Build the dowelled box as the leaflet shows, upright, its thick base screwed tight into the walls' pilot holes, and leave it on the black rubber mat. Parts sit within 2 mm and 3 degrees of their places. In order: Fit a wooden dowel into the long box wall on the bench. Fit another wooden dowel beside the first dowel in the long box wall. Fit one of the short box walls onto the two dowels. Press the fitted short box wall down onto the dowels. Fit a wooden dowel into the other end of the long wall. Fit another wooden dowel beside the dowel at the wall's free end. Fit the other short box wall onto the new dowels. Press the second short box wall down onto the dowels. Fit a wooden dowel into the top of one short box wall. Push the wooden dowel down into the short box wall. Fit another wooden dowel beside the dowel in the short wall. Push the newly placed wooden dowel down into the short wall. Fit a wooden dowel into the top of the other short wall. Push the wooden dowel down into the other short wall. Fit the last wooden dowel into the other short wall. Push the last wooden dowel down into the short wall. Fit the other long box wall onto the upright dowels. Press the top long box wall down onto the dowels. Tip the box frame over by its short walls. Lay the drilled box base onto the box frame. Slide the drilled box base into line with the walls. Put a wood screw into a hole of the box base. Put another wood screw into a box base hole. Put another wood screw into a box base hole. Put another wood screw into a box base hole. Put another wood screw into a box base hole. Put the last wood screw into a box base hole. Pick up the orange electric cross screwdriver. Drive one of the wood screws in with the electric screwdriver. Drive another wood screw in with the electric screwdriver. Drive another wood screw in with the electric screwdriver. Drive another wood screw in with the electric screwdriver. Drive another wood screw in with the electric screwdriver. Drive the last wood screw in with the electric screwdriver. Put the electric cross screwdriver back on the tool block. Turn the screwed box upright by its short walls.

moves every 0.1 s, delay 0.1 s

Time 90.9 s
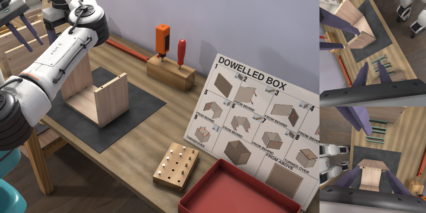C540 R425654504500600499565501576100e459593438 L390655517540592504421537451034e293617504

L487501503485489497500
L487501503485489497500
L488501503485489497500
L488501503485489497500
L488501503485489497500
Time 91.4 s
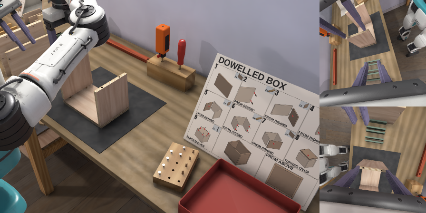C540 R425654504500600500565500576100e459593438 L383656519546588487436524427034e286618500

L488501503485489497500
L488501503486489497500
L489501503487490497500
L490500503488492497500
L494500502493495498500
